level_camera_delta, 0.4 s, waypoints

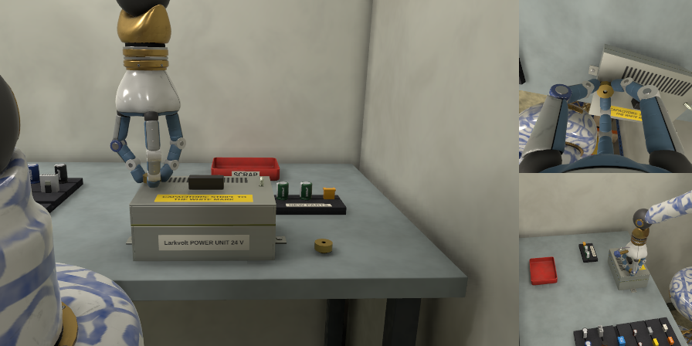R -153 175 623, 0 100 0, 98 0 -21, 19, tips 0 -17 146, 15 10 146, -15 9 146. Base. Camera 274, 0 26 96, 100 -2 0

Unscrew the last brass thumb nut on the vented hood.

R500499500499393499485t500512494i486488491m515492492 B500500500
